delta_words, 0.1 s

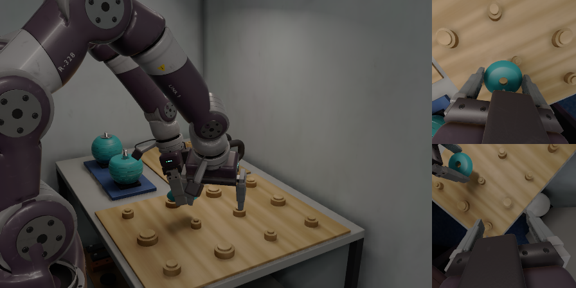R 3 404 801, 7 91 41, 99 0 -17, 94. L -78 491 1009, 25 97 -3, -11 0 -99, 83. Base. Camera 579, 0 33 94, 100 -1 0

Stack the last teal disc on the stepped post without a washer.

R right 0 tipaway 0 L left 35 up 24 away 39 ccw 3 close 13 B500500500
